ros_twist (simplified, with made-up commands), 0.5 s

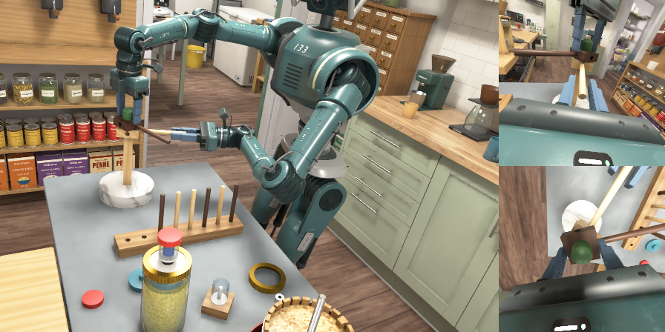R 581 13 1064, -1 0 -100, -57 82 0, 59. L 450 31 1020, 99 -14 -1, -14 -99 0, 25. Base. Camera 637 1122 1518, -33 -82 -46, -94 29 16

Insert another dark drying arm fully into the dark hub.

right_twist: {linear: {x: 0.000, y: 0.000, z: 0.000}, angular: {x: 0.00, y: 0.00, z: 0.00}}
right_gripper: {position: 0.049}
left_twist: {linear: {x: -0.046, y: 0.007, z: 0.001}, angular: {x: -0.01, y: -0.01, z: 0.01}}
left_gripper: {position: 0.027}
cmd_vel: {linear: {x: 0.000, y: 0.000}, angular: {z: 0.000}}
